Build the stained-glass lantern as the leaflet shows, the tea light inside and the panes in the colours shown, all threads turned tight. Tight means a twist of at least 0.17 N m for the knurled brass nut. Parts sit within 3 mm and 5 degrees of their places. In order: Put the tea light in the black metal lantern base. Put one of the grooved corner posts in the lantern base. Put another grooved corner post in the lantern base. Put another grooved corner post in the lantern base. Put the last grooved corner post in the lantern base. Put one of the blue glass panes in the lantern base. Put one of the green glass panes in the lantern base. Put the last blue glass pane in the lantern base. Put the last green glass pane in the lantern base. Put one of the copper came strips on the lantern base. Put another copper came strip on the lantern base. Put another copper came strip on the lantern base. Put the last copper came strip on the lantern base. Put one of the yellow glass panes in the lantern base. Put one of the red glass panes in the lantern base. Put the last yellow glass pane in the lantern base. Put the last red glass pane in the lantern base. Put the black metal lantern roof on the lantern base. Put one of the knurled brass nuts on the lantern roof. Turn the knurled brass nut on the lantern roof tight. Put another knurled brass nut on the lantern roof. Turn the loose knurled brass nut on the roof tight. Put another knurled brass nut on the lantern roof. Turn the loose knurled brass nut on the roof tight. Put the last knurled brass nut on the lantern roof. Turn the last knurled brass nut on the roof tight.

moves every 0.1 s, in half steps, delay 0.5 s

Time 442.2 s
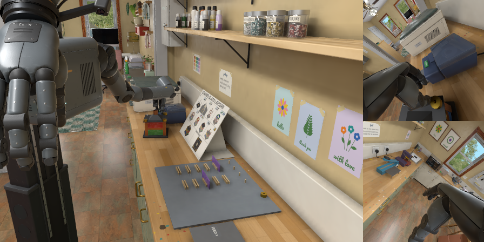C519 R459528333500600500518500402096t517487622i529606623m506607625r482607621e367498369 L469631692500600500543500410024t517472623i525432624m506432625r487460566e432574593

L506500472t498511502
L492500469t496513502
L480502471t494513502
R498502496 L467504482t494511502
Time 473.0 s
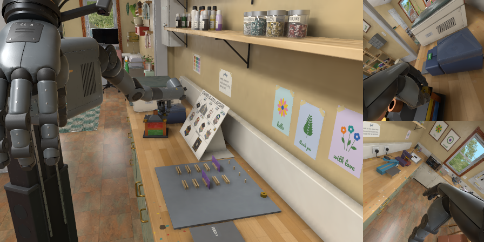C519 R459528333500600500518500402096t517487622i529606623m506607625r482607621e367499369 L475632684499600500564501423015t517470623i525437625m506440624r487459558e439575591

hold
L502498502500518498500t498474490
L502498502500534498500
L504498502500540498500e452506501
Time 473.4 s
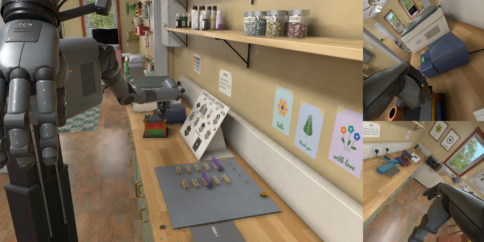C519 R459528333500600500518500402096t517487622i529606623m506607625r482607621e367499369 L475632684499600500549501413014t520469623i525437625m506440624r487458557e433578590

L504498502500538500500
L508498503500526500500
R502500500 Lt495474489m500509495
hold
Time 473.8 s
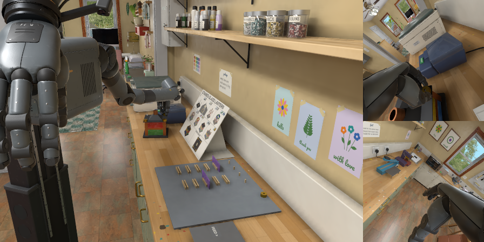C519 R459528333500600500518500402096t517487622i529606623m506607625r482607621e367499369 L474632684499600500538500408014t520469623i525437625m506441624r486458556e429579589

hold
R502500502 L508498503502520498500t493474490m500508496
L510498501500536498500
L510498501500542498500
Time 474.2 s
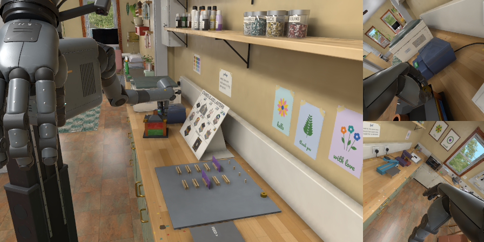C519 R458528333500600500518500402096t517487622i529606623m506607625r482607621e367499369 L474632684499600500522500402013t522469623i525436625m506442624r486458556e423580590

L510498501500540498500
L510498501500528498500t492474489
R504500500 Lt497474489i499520493m500509496
Lt503475491
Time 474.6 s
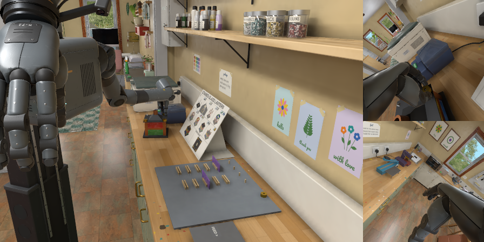C519 R458528333500600500518500402096t517487622i529606623m506607625r482607621e367499369 L474632684499600500510500401013t522469623i525436625m506442624r486458556e419580590

hold
L514498499500506498500t508477492i498521493
L514498495500518498500t513479492i499518494m500508496
L514498495500532498500
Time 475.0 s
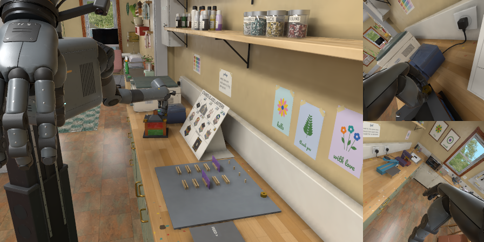C519 R458528333500600500518500402096t517487622i529606623m506607625r482607621e367499369 L474632684499600500492500400010t511467622i525436625m506444623r486458556e415579590

L514500495498540498500
L514500495498540498500
L514500495500526498500t510477491i498520493m500507496
hold
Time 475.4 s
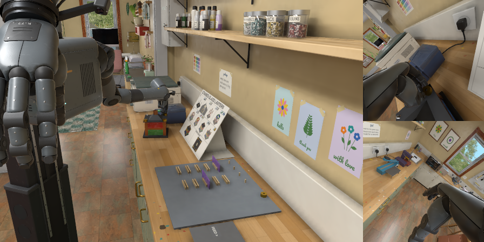C519 R458527334500600500518500402096t517487622i529606623m506607625r482607621e367499369 L473632685499600501487501401002t507461620i525437625m506448622r486458556e414579590

hold
hold
hold
L514502493498500498500t506481493i499517495m500505498
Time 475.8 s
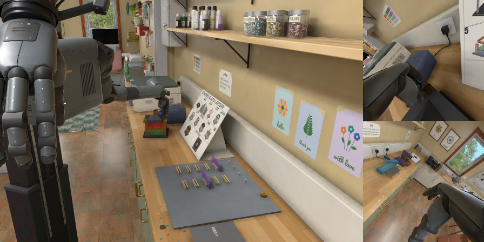C519 R458527334500600500518500402096t517487622i529606623m506607625r482607621e367499369 L473632685500600501463501407003t510462621i525436626m506450621r486458556e409577592

L514502493498498498500t502493498i499507498m500502499
L514500493498496500500t500501500i500499500m500499500
hold
L512498495500498498500t501502500i500499500m500498500
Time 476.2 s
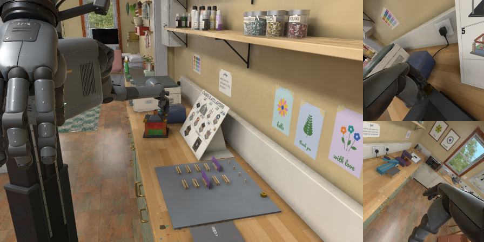C519 R458527333500600500518500402096t517487622i529606623m506607625r482607621e367499369 L473632685500600501463501407003t510462621i525436626m506450621r486458556e409577592

L512496495t501502500i500499499m500497500
L512496497t502505500i500497499m500492500r500500501
R506502498 L510498497t504510501i501495498m500483502r500501505
Lt505509502i500497499m500480504r500503506
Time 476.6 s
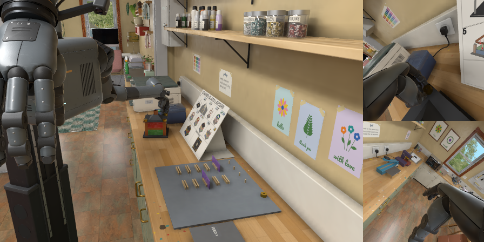C519 R458527333500600500518500402096t517487622i529606623m506607625r482607621e367499369 L474632685499600500465500406006t509464622i525433626m506449621r486458556e410577592

Lt504505502i500500499m500479506r500502507
L510498501t503502501i500503501r500501505
L500488502i500503500m500500501r500500504
R500500502 L496472502m500506499
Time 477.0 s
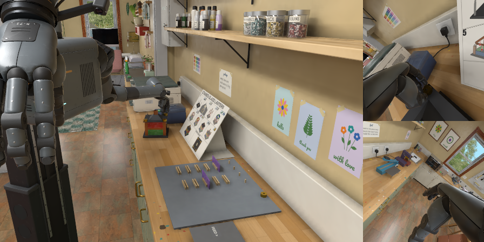C519 R458528333500600500518500402096t517487622i529606623m506607625r482607621e367499369 L474631684500600501465501406019t512471622i526429625m506442620r487458559e409577591

R500500500 L494464502500498500500t501500500m500506499
L496466500
L500480500
L502494500
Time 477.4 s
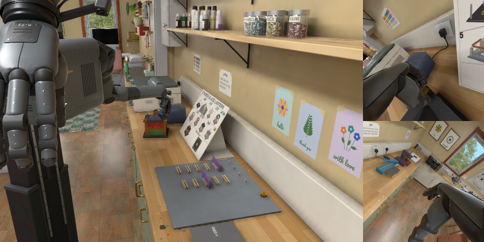C519 R459528333500600500518500402096t517487622i529606623m506607625r482607621e367499369 L476630684500600501465501406029t516474624i526431625m506426625r487460565e410577591

R498500500 L504500498
hold
hold
hold
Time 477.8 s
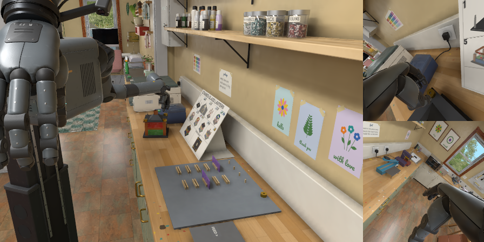C519 R459528333500600500518500402096t517487622i529606623m506607625r482607621e367499368 L475624684500600501466501406026t517475624i525432624m506432624r487460567e408575592

L500500500e525520486
L502498502e554542467
L504500500500502500500e575548461
R500500500 L502502500e583542459
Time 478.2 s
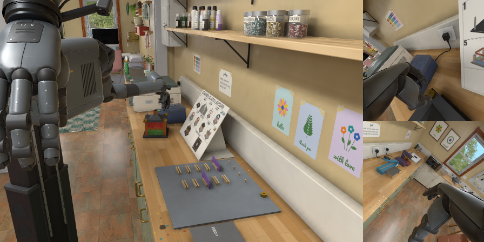C519 R459528333500600500518500402096t517487622i529606623m506607625r482607621e367499369 L475624684500600501466501406026t517475624i525432624m506432624r487460567e408576592

Le587530461
R500500500 L496500500e588520466
Le590508470
L498500502e594496474
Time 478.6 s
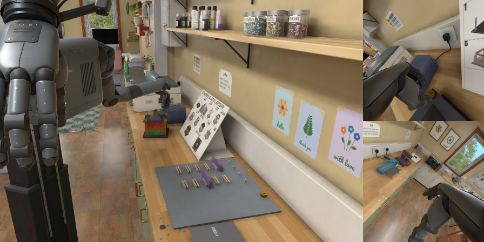C519 R459528333500600500518500402096t517487622i529606623m506607625r482607621e367498369 L475623684501600501466501406026t517475624i525432624m506432624r487460567e417582587

Le594484478
L500500502500498500500e591474482
Le587464487
Le583456491
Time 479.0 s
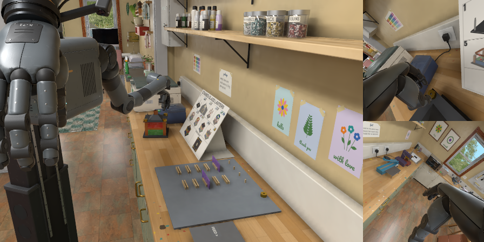C519 R459528333500600500518500402096t517487622i529606623m506607625r482607621e367499369 L475624684501600500465500406026t517475624i525432624m506432624r487460567e436587579

Le576448497
L498498500e568440502
L498498502502498502500e562434506
Le553428511
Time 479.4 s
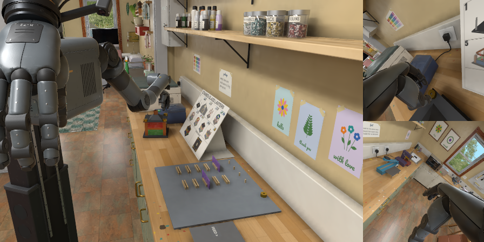C519 R459528333500600500518500402096t517487622i529606623m506607625r482607621e367499369 L475624684501600500466500406026t517475624i525432624m506432624r487460567e455582576

Le545424517
L498498500e535428518
Le517458513
L500498500
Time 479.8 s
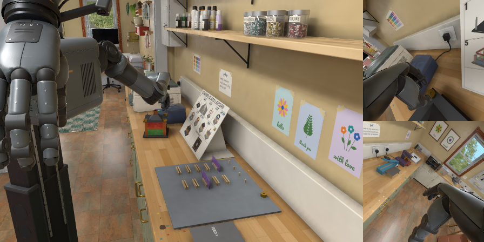C519 R459528333500600500518500402096t517487622i529606623m506607625r482607621e367498369 L475624684501600500466500406026t517475624i525432624m506432624r487460567e470570576

hold
hold
hold
L504496492498502500500t500505500i500495500m500495500
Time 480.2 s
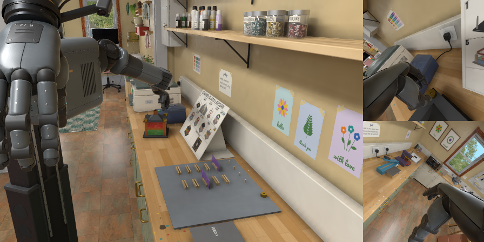C519 R459528333500600500518500402096t517487622i529606623m506607625r482607621e367499369 L475624684501600501466501406026t517475624i525432624m506432624r487460567e477556579

L513490479494504500500e511502487
L527480460490506499500e520504471
L538472440486508499500e532490462
L551468419482510499500
L560466406478514499500
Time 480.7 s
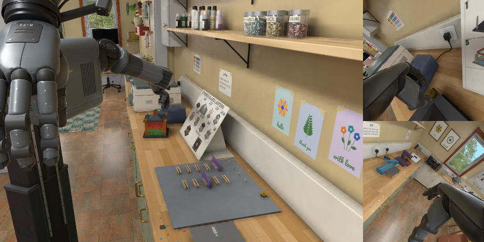C519 R459528333500600500518500402096t517487622i529606623m506607625r482607621e367498369 L475624684500600500466500406026t517475624i525432624m506432624r487460567e477556579

L565466396476516498500
L565468392476516498500
L563474390478516499500e538462434
L561478390478518499500
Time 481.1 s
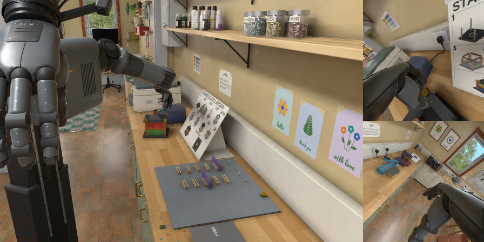C519 R459528333500600500518500402096t517487622i529606623m506607625r482607621e367499369 L483618671501600491460492409036t517479624i526427624m506427624r487460567e484554570

L559480388480518499500
L559482386482518499500
L557484383482520499500
L556486381482522499500e511470427
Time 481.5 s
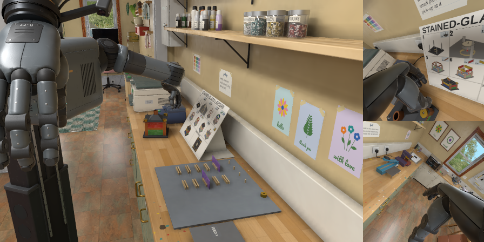C519 R459528333500600500518500402096t517487622i529606623m506607625r482607621e367499369 L495612651500597477451480415036t517479624i526427624m506427624r487460567e493547556

L556488381484522499500e507468424
L554492381484522499500e501474422
L552496379486524499500e495478422
R500498500 L552496379488524497500e491476425
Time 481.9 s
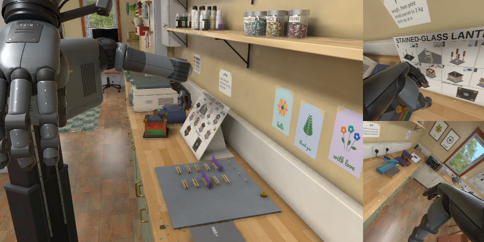C519 R459528333500600500518500402096t517487622i529606623m506607625r482607621e367499369 L509607623497593464439469427036t517479624i526427624m506427624r487460567e497541540

L550498379490526497500e487470425
L548500379490526497500e484468431
L548504379492528497500e478478430
L548510379494528496500e472490430
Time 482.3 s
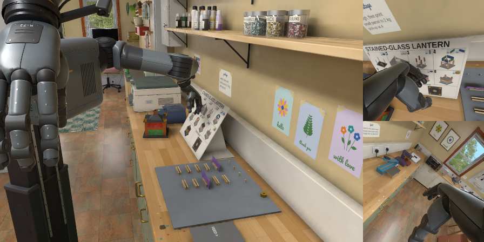C519 R459528333500600500518500402096t517487622i529606623m506607625r482607621e367498369 L518605600491589456429463440036t517479624i526427624m506427624r487460567e498536523

L548514377496530494500e468492432
L546518379498530494500e468494440
L548524379501532492500e475472454
L550530381505532490500e484450473
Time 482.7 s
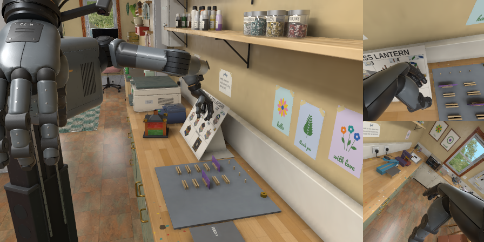C519 R459528333500600500518500402096t517487622i529606623m506607625r482607621e367499369 L528605574484587452419461457036t517479624i526427624m506427624r487460567e494530507

L553534385507534488500e493450488
L557542389511534487500e495472492
L563550396513532485500e494492494
L566556402517530483500e498514496
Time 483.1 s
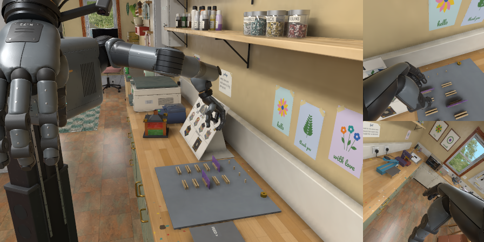C519 R459528333500600500518500402096t517487622i529606623m506607625r482607621e367499369 L538608548477587456409464477036t517479624i526427624m506427624r487460567e487527495

L570562410519530479500e502528502
L573568420521528477500e507548510
L576574433522524475500e507566516
L576576443522520475500e505584522
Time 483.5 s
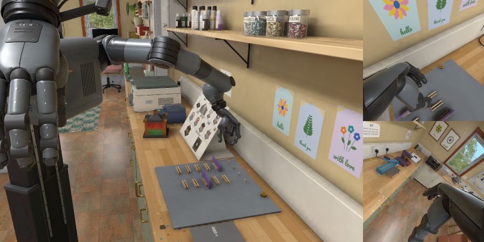C519 R459528333500600500518500402096t517487622i529606623m506607625r482607621e367499369 L551618521476592469403475501036t517479624i526427624m506427624r487460567e486520492

L565570454519516477500
L552562465515512481500
L535546480509506487500
L521530489505504490500
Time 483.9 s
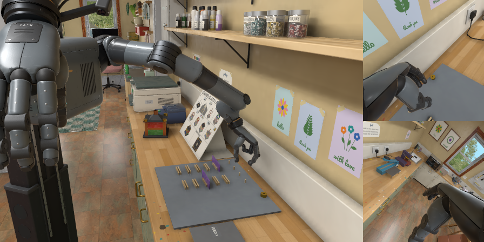C519 R459528333500600500518500402096t517487622i529606623m506607625r482607621e367499369 L565630505484598485402487518036t517479624i526427624m506427624r487460567e487530494

L508514497
hold
hold
hold
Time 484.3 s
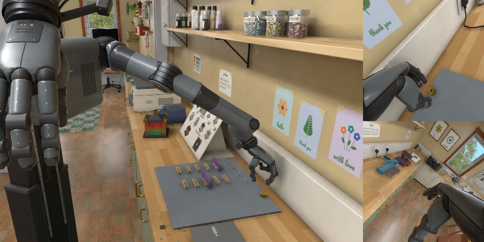C519 R459528333500600500518500402096t517487622i529606623m506607625r482607621e367498369 L579644496497600498404498528036t517479624i526427624m506427624r487460567e487547501

hold
hold
hold
L500512500
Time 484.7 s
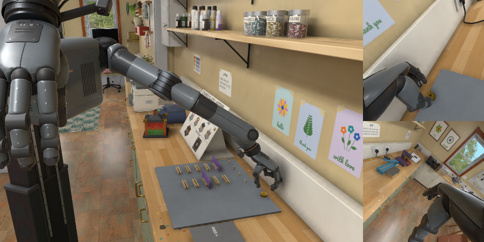C519 R459528333500600500518500402096t517487622i529606623m506607625r482607621e367498369 L581646495500600499404500529036t517479624i526427624m506427624r487460567e486550502

L500526500502502500500
L500536502
L500536502
L500530502
L500520500
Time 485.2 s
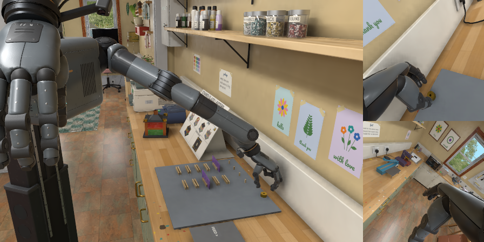C519 R459528333500600500518500402096t517487622i529606623m506607625r482607621e367498369 L581647494500600499404500529036t517479624i526427624m506427624r487460567e486551503

L500510500
hold
hold
hold
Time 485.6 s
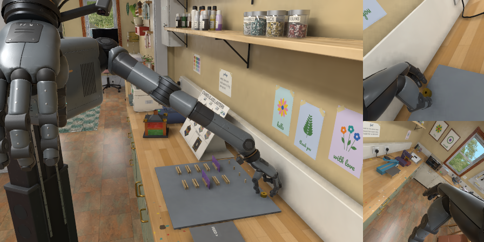C519 R459528333500600500518500402096t517487622i529606623m506607625r482607621e367498369 L581655495500600500405500530036t517480624i526427624m506427624r487460567e486559509

L498504500
L494502500
L494504498
L494504498
